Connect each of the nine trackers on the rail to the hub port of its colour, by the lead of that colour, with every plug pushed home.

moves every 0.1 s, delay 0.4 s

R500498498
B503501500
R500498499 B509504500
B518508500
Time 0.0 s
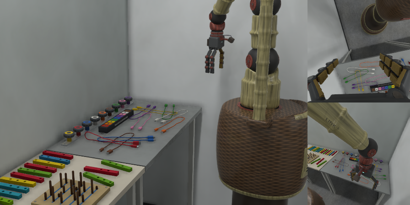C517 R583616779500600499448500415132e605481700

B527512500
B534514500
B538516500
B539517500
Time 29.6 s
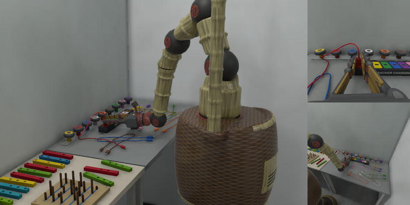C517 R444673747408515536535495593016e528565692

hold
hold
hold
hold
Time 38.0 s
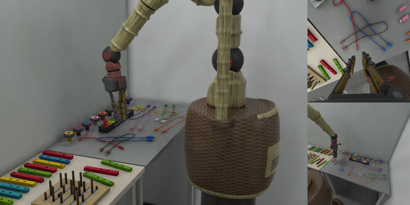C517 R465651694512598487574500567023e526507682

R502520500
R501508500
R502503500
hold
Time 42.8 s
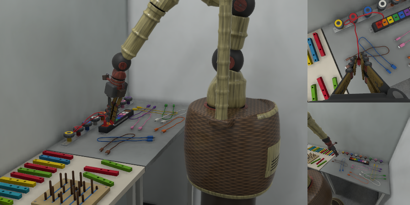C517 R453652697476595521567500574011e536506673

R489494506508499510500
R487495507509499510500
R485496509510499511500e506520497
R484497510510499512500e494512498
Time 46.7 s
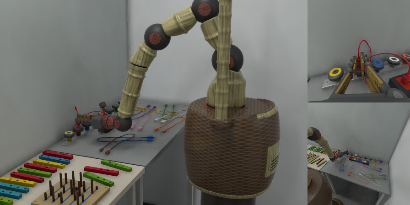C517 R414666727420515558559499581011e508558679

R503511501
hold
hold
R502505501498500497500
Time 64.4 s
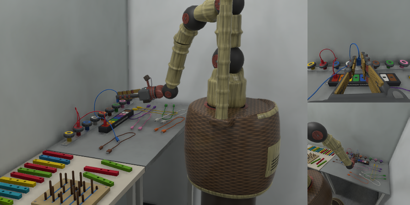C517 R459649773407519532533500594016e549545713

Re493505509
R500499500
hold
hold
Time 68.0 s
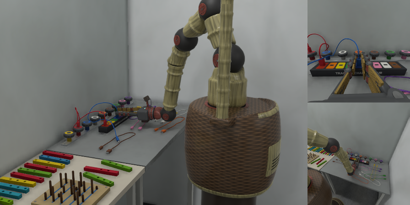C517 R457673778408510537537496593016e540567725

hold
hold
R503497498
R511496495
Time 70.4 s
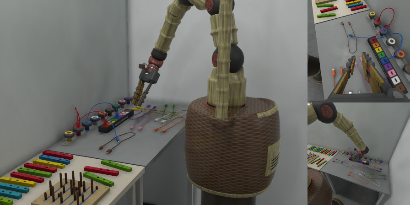C517 R482652758466583456419498558023e543516728

R494495477514455502500
R494497478512455504500
R494498479510454505500
R494499479507454505500
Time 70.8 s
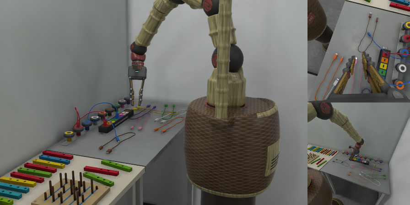C517 R480650751499593463400498497023e532513719

R493499480504454505500
R493500480502454504500
R492501481501453502500
R492501482500453501500
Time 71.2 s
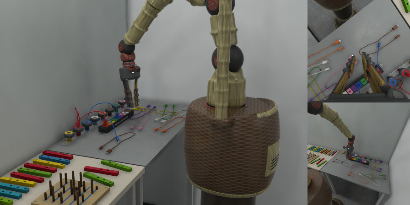C517 R477649741512598485424499436023e529508705

R491502483500453501500
R491503484500453500500
R491504484500453500500
R490505485500454500500
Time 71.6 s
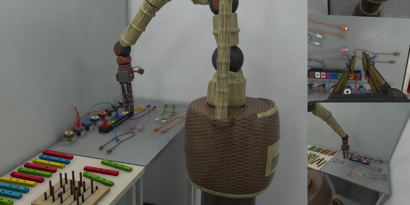C517 R474649733513599498481500402023e528505697

R490506486500454500500
R489507488500454500500
R489509489500454501500
R489512490500454501500
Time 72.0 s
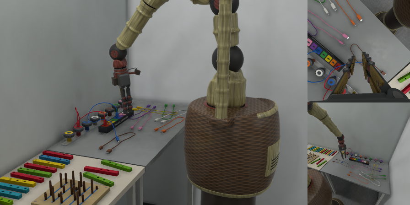C517 R469651726511599506548500412023e526505691

R489515490500455500500
R487522491500457500500
R485530491500461501500
R490532494500474501500
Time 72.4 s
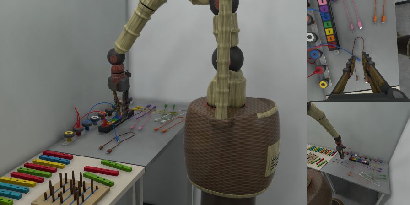C517 R464655720505599512592500462023e524505688

R495526497500488501500
R500516499
R501506500
Re481496508
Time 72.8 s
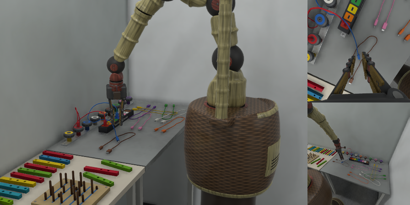C517 R458665716497599513597500523023e518510688

hold
hold
hold
R502499500
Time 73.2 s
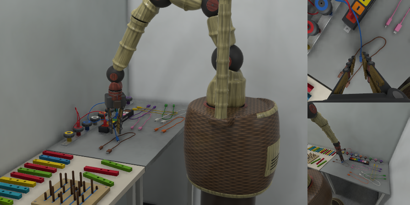C517 R457673715496599512594500533023e514516689

hold
R502499501
R502499501
R502499501
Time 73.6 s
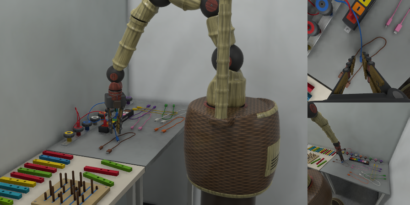C517 R457673716495599512594500533023e513515689

hold
hold
R504503502498500499500
R506509503496500498500
R506513504496500498500
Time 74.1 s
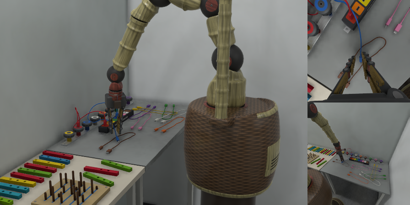C517 R457673716495599512594500533023e513515689

R504514503497500499500
R502511501
R502507500
hold
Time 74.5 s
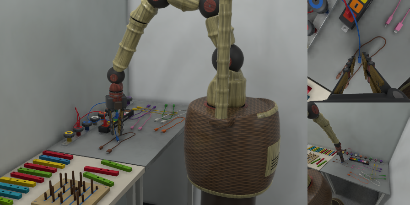C517 R458676717497600509594500533023e511516691

hold
hold
R501499500500500500477
hold
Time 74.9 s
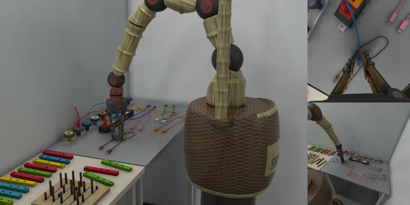C517 R459681717498600507594500533023e509520694

hold
hold
hold
hold
hold
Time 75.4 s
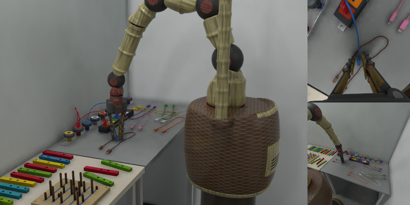C517 R459681717498600507594500533023e509520694

Re488496507
hold
hold
hold
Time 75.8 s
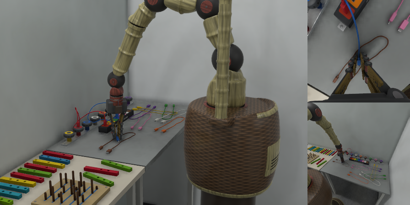C517 R459681717498600507594500533012e509520694

hold
R502489500
R501478500
R500464501504499502500
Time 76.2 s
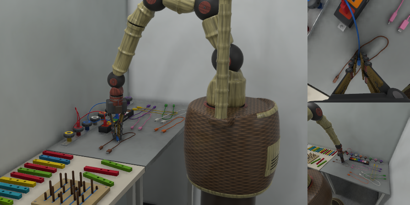C517 R459681717498600507594500533011e507519694

R500457501508497503500
R499460502511495504500
R498469502513494504500e516485482
R497478503513494505500
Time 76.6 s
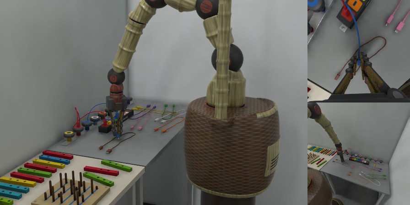C517 R459676717498600508594500533011e509516693

R495481504513494506500
R496482505512494506500
R496481506513494506500
R494482508513494507500
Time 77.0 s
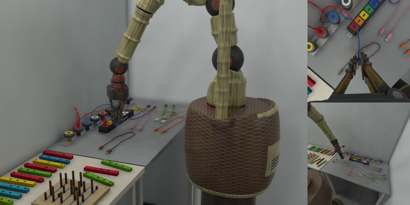C517 R458662717491597521592500539011e519506686

R492484510514494508500
R489486513515493509500
R486489516516492510500
R483493520518491512500
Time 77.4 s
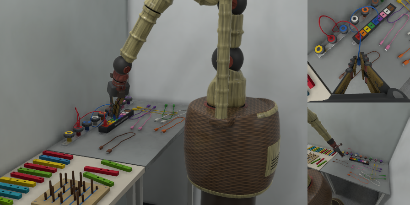C517 R455654720479590539588500548011e529506679

R482496523519491513500e507533500
R483500523518491514500e489525506
R482503522516491514500e478521510
R482507520515491514500
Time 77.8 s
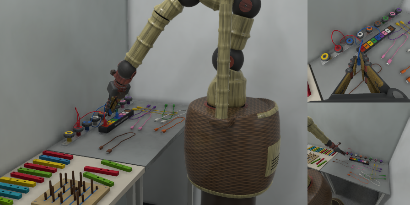C517 R449649726463576554582500557011e540514674

R480512519514491513500e469533516
R480520519513492512500
R477525518510494510500e461542521
R473523517506497506500
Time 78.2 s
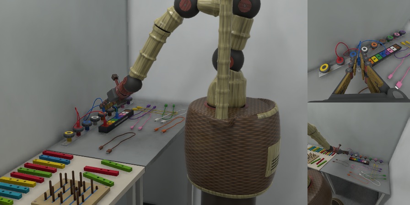C517 R441650735443553563574500567011e538525676

R470519515502499503500
R475510513e477518511
R483503509e479508509
R491499506e486503507
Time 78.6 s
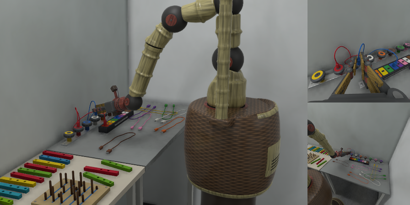C517 R431659742430532564567500574011e526541683

R497500503e492504504
Re496504502
R501498501
hold
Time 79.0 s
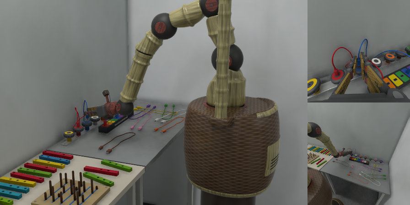C517 R421663746429531564567500574011e516548687

hold
hold
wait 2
R501498501
hold
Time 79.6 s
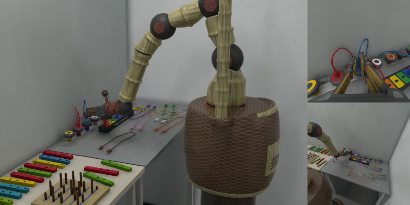C517 R420663747429531564567500574011e515548688

hold
R501498500
hold
R501499500501500499500
R501503500501500498500
R501504500501500498500
R501504501
R502502501
R503503500
R503503499
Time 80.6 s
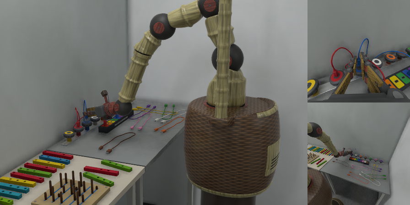C517 R419664747430531564567498574011e514549688

R503505499
R503507499
R503509499
R503510499
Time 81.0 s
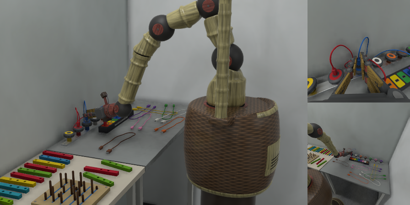C517 R419666747430531564567498574011e513550688

R504513499
R504513499
hold
hold
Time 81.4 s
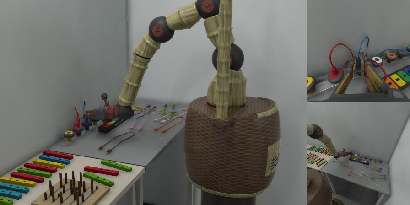C517 R419667747430530565567497574011e513552688

R503504500
R502499500498499498510
R502498500498500498509
R502498500499500499500
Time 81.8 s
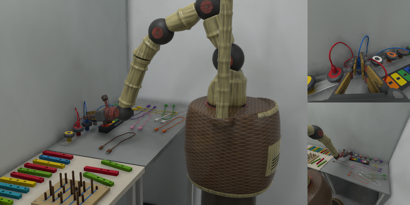C517 R420668747430529565567498574011e512554688

hold
hold
hold
R503497500
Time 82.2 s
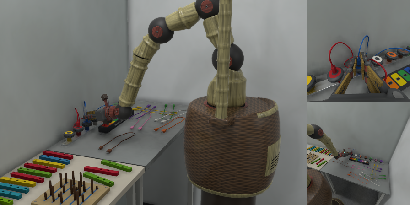C517 R420668747430531564567497574011e512552688

R508494495
R516490488
R528482479498500498500
R536475475496500496500
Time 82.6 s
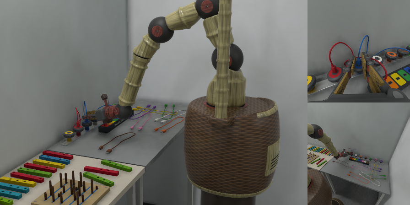C517 R420668747430531564567497574020e513552688

R542468482493502493500
R544468495490506490509
R545476511485513487500
R546488521482518485500
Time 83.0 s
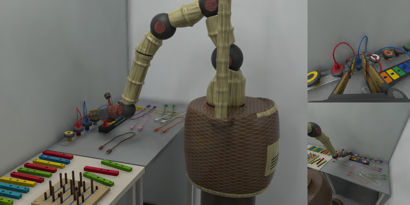C517 R426664742430533564567497574020e516546685

R542495525482522486500
R539497524482523488500
R535497521483523491500
R533497520484521493500
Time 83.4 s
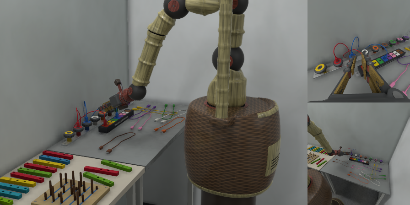C517 R442654738438547563571498571020e529524682

R531498519485519494500
R529498519486518496500
R527499518487517497500
R526500517487516498500
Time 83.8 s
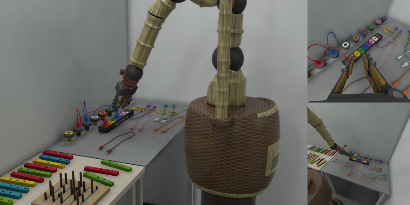C517 R460652748471574561590499543029e529509687

R526500517487516498500
R527500518487516499500
R530501520486517500500
R532502521485518501500
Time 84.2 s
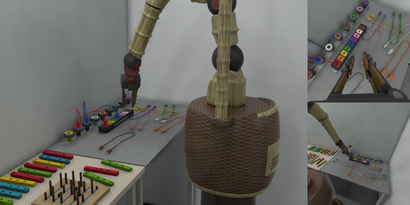C517 R472651756491587549598500519029e526501696

R534503521484520502500
R535504522484521504500
R537506522483521506500
R538509522484521507500
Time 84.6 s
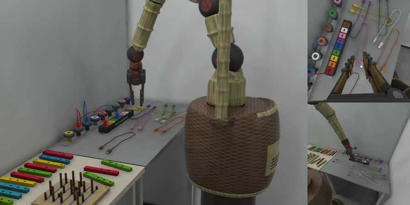C517 R483652763502595532600500496029e526496708

R539515522486520507500
R539521522488519506500
R534530519491514505500
R526536514495509504500
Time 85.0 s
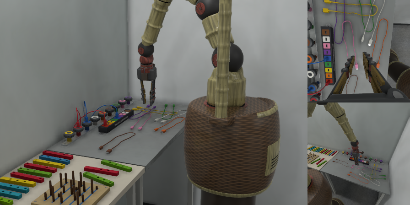C517 R497654773503600508594500467029e533497723

R515532506498504502500
R506521501
R501510498
R501504498
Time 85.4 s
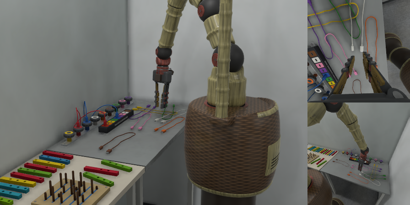C517 R511661782494599491583500445029e543506739

hold
hold
hold
hold
